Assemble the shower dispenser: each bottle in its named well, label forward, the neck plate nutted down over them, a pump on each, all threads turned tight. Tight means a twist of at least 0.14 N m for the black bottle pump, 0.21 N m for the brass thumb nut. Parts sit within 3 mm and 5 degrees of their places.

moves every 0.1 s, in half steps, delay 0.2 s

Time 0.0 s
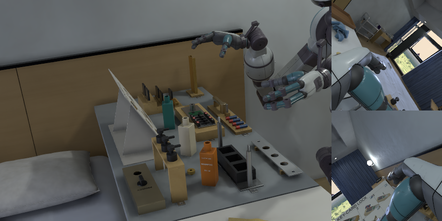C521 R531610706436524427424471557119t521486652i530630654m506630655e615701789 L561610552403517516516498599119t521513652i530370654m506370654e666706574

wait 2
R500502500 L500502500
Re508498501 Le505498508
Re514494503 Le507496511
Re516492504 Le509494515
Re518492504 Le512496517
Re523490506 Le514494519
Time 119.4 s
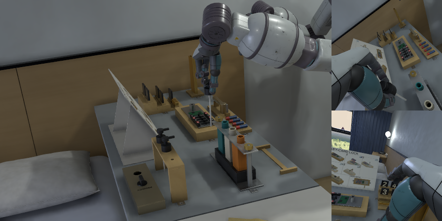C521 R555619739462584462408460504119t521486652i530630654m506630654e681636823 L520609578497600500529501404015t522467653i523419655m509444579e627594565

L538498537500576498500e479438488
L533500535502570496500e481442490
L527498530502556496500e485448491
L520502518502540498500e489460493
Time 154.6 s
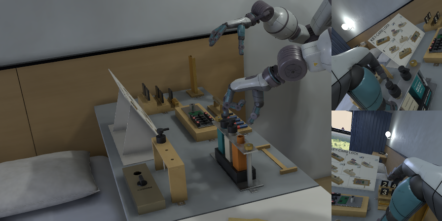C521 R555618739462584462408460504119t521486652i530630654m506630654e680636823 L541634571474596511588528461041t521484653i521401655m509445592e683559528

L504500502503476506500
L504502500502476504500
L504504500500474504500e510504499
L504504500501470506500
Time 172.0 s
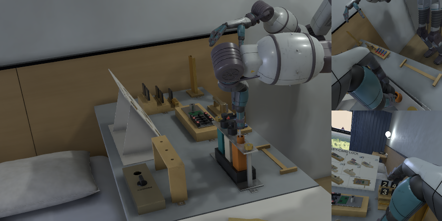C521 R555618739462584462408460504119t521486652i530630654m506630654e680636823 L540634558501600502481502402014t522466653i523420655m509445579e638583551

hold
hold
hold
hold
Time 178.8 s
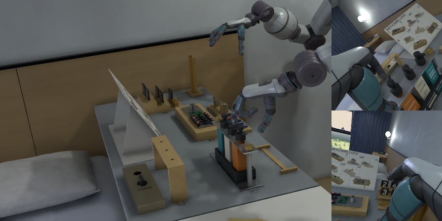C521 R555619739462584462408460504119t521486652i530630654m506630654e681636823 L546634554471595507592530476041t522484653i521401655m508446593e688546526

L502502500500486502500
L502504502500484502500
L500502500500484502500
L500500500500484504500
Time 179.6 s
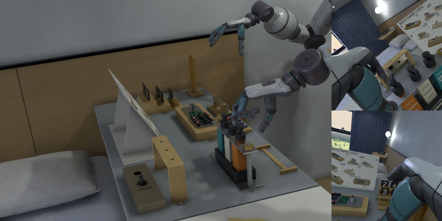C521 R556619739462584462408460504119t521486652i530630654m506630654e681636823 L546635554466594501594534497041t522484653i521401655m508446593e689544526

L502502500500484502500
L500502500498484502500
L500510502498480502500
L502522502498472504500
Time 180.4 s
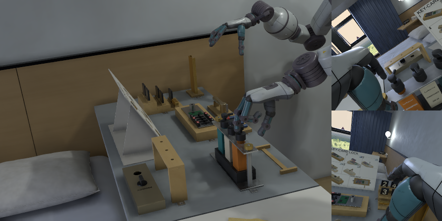C521 R556619739462584462408460504119t521486652i530630654m506630654e681636823 L547640554464593491590537522041t522484653i521401655m508446593e687548526

hold
hold
hold
L498500502
L490500521500498498500
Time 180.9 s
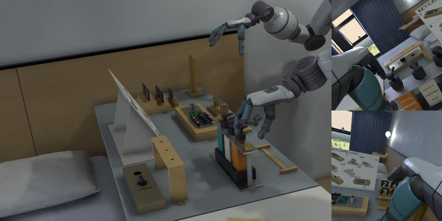C521 R556619739462584462408460504119t521486652i530630654m506630654e681636823 L547642554463592491590538523041t522484653i521401655m508446593e686550526

L486500542
L493500553498500498500
L507500552
L526500544
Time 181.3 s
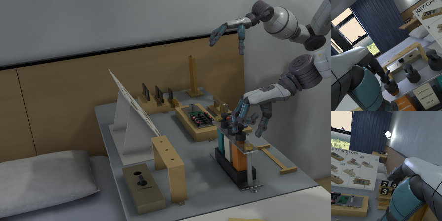C521 R556619739462584462408460504119t521486652i530630654m506630654e681636823 L545642559464593491590537523041t522484653i521401655m508446593e685553527

L543502528
L551500503
L548500481i501502500
L533500463i501503500
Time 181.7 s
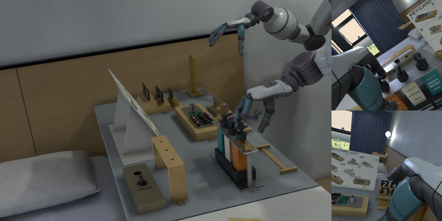C521 R555619739462584462408460504119t521486652i530630654m506630654e681636823 L551642566464593490590537523042t522484653i521399655m508446593e685553527

L513502451
L491502451
L472502456i499500499
L456502476
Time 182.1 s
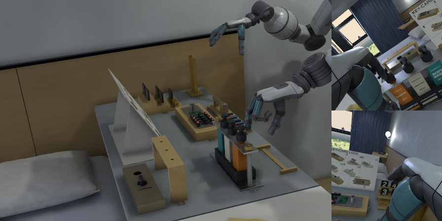C521 R556619739462584462408460504119t521486652i530630654m506630654e681636823 L556642559464593490590537522040t522484653i523402655m508446593e689545526

L449502497
L454502522i499496500
L466502539
L487500551i500496501
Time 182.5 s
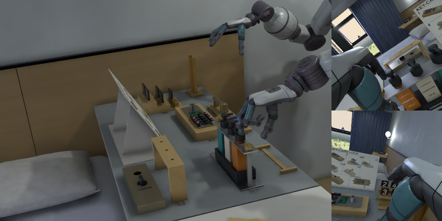C521 R556619739462584462408460504119t521486652i530630654m506630654e681636823 L548642555464593490590537523039t522484653i522403654m508446593e687549526

L511498551500500500500
L534500541
L546500524i501502500
L550500499
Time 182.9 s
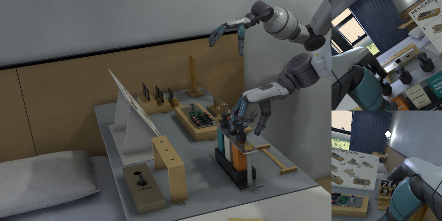C521 R555619739462584462408460504119t521486652i530630654m506630654e681636823 L546642564464593490590537523042t522484653i521397655m508446593e684555527

L544500478i500504500
L528500461i500504500
L511502451
L487504451i499502500
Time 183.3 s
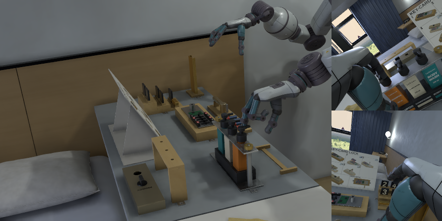C521 R556619739462584462408460504119t521486652i530630654m506630654e681636823 L555642564464593490590537523042t522484653i522399655m508446593e688548526

L468502459
L454502480
L450502501
L456502524i500497500
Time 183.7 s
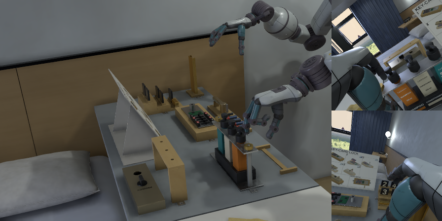C521 R556619739462584462408460504119t521486652i530630654m506630654e681636823 L553643555464593491590537523039t522484653i521403655m508446593e689546526

L470502541i500497500
L491500551i500497500
L513500553
L536498539
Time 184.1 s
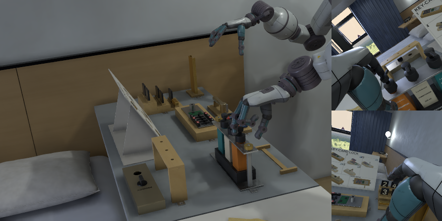C521 R555619738462584462408460504119t521486652i530630654m506630654e681636823 L545643560465593491590537523041t522484653i521400655m508446593e685554527

L548500522i501501500
L544500502
L535502491i501503500
L523500486i500503500
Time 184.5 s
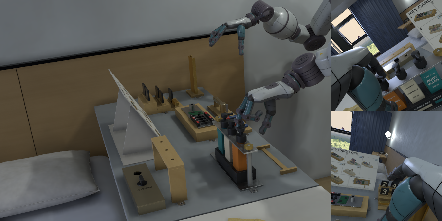C521 R555619739462584462408460504119t521486652i530630654m506630654e681636823 L552643567464593490590537523042t522484653i521398655m508446593e685553527

L515500485i500504499
L509500485
L507500487
L507500489i498505500
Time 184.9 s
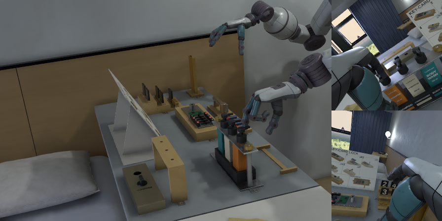C521 R555619739462584462408460504119t521486652i530630654m506630654e681636823 L555643564464593491590537522042t522484653i523398654m508446593e688548526

hold
hold
Li497507500
hold
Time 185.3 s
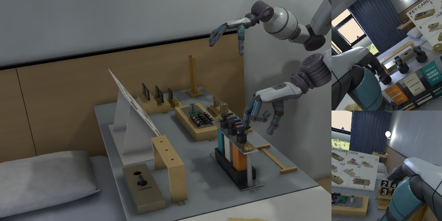C521 R555619739462584462408460504119t521486652i530630654m506630654e681636823 L556643564464593491590537522042t522484653i523398655m508446593e688547526

L503498494
L504496496i497507499
L504480498i498508499
L508458499498496500500i498507499
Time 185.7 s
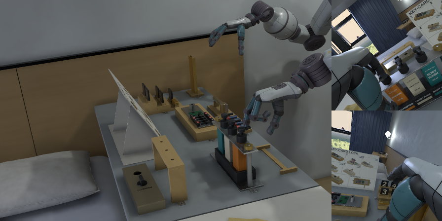C521 R555619739462584462408460504119t521486652i530630654m506630654e681636823 L556643564464593491590537521042t522484653i522399655m508446593e688546526

L516430500494496501500t500504500i498500499
L528406503490496501500t500508500i497491500
L535394509488496501500i499488500
L541398512486496501500i500491500
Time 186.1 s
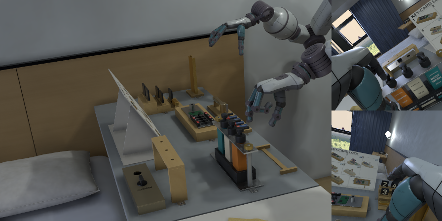C521 R555619738462584462408460504119t521486652i530630654m506630654e681636823 L558634564464593488590537522042t522486653i521403654m508446593e690541526

L537418511488498501500
L527442508492498499500i501498500
L514468503496498498500
hold
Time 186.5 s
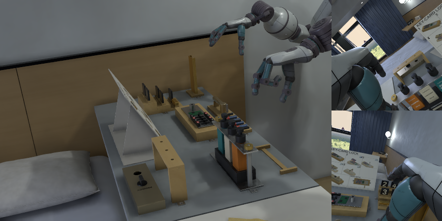C521 R556619739462584462408460504119t521486652i530630654m506630654e681636823 L566615566464591479589540520053t522492653i521392654m508446593e696525527

L500498500
L500500500
hold
hold
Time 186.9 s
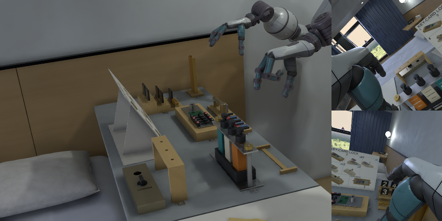C521 R555619739462584462408460504119t521486652i530630654m506630654e681636823 L567612566464591478589540521053t522492653i521392654m508446593e698522527

hold
hold
hold
hold
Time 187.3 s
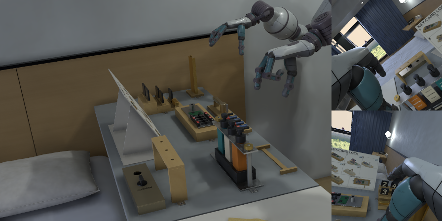C521 R556619739462584462408460504119t521486652i530630654m506630654e681636823 L567612566464591478589540521053t522492653i521392654m508446593e698522528

hold
hold
hold
hold
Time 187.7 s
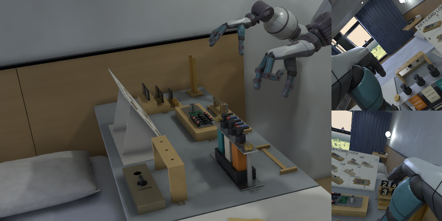C521 R556619739462584462408460504119t521486652i530630654m506630654e681636823 L567612566464591478589540521053t522492653i521392654m508446593e698522528

hold
hold
hold
hold
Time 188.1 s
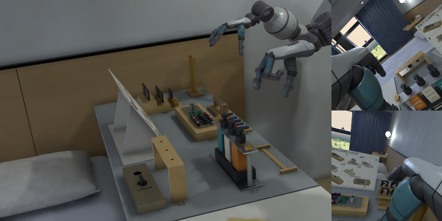C521 R556619739462584462408460504119t521486652i530630654m506630654e681636823 L567612566464591478589540521053t522492653i521392654m508446593e698522528

done
